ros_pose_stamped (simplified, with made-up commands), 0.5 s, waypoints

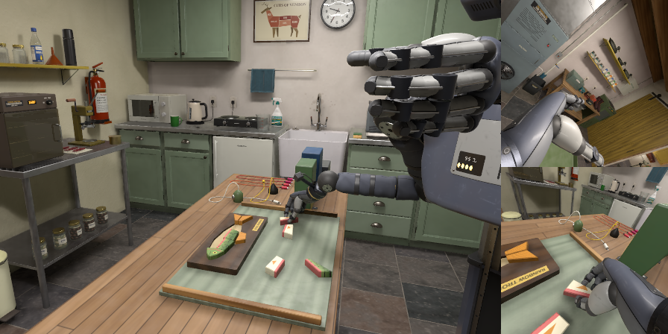R 84 -628 852, 39 -14 -91, -28 -96 3, 10, tips 15 30 125, 15 66 126, 6 43 74, -10 41 66, -21 39 60. L 572 78 1370, 77 -63 -1, -63 -77 12, 96, tips 15 12 123, 21 -106 124, 4 -106 125, -13 -107 122, -28 -104 102. Base. Camera 826 288 1358, -51 -82 -26, -85 53 1
right_pose: {position: {x: 0.0837, y: -0.6280, z: 0.8524}, orientation: {x: 0.968, y: -0.135, z: 0.206, w: 0.043}}
right_gripper: {position: 0.0098}
right_thumb: {thumb_x: 0.0153, thumb_y: 0.0300, thumb_z: 0.1249}
right_index: {index_x: 0.0154, index_y: 0.0663, index_z: 0.1256}
right_middle: {middle_x: 0.0064, middle_y: 0.0432, middle_z: 0.0745}
right_ring: {ring_x: -0.0101, ring_y: 0.0405, ring_z: 0.0664}
right_little: {little_x: -0.0215, little_y: 0.0394, little_z: 0.0600}
left_pose: {position: {x: 0.5720, y: 0.0784, z: 1.3705}, orientation: {x: 0.683, y: -0.201, z: 0.647, w: 0.275}}
left_gripper: {position: 0.0960}
left_thumb: {thumb_x: 0.0150, thumb_y: 0.0120, thumb_z: 0.1231}
left_index: {index_x: 0.0211, index_y: -0.1056, index_z: 0.1242}
left_middle: {middle_x: 0.0040, middle_y: -0.1062, middle_z: 0.1253}
left_ring: {ring_x: -0.0126, ring_y: -0.1069, ring_z: 0.1215}
left_little: {little_x: -0.0282, little_y: -0.1044, little_z: 0.1022}
base: {forward: 0.0000, left: 0.0000, turn_left: 0.000}

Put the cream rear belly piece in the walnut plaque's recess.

right_pose: {position: {x: 0.0838, y: -0.6280, z: 0.8582}, orientation: {x: 0.968, y: -0.135, z: 0.206, w: 0.043}}
right_gripper: {position: 0.0000}
right_thumb: {thumb_x: 0.0163, thumb_y: 0.0400, thumb_z: 0.1218}
right_index: {index_x: 0.0162, index_y: 0.0562, index_z: 0.1224}
right_middle: {middle_x: 0.0065, middle_y: 0.0433, middle_z: 0.0693}
right_ring: {ring_x: -0.0101, ring_y: 0.0405, ring_z: 0.0613}
right_little: {little_x: -0.0205, little_y: 0.0399, little_z: 0.0561}
left_pose: {position: {x: 0.5721, y: 0.0785, z: 1.3704}, orientation: {x: 0.683, y: -0.201, z: 0.647, w: 0.275}}
